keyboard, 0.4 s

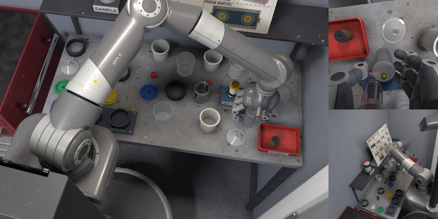R 295 1120 542, -2 100 1, -95 -2 32, 46, tips 0 -35 176, 30 33 178, 0 33 178, -30 32 178. Base. Camera 1199, -1 90 45, 100 1 0

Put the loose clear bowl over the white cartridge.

> d1 x16 thumb 0 8 -2 index 0 -4 -1 middle 0 -4 -1 ring 0 -4 -1
